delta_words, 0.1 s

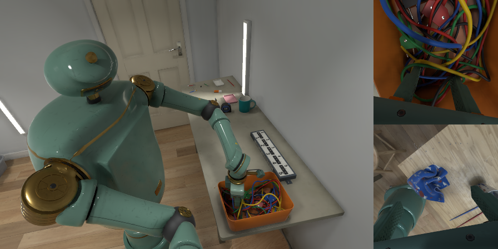R -62 632 22, 0 100 0, -24 0 -97, 110. L 103 764 506, 1 100 1, -20 1 -98, 49. Base. Camera 839, -8 59 80, 99 14 0

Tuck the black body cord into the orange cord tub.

R right 0 L left 1 up 42 near 1 tipaway 0 open 1 B500500500
